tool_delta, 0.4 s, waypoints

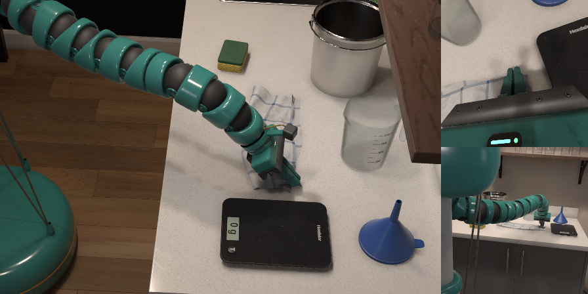R 201 1147 1086, 63 77 -9, -14 0 -99, 2. Camera 2078, 3 70 72, 100 -4 0

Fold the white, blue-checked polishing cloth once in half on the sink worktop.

R506499506500507500501
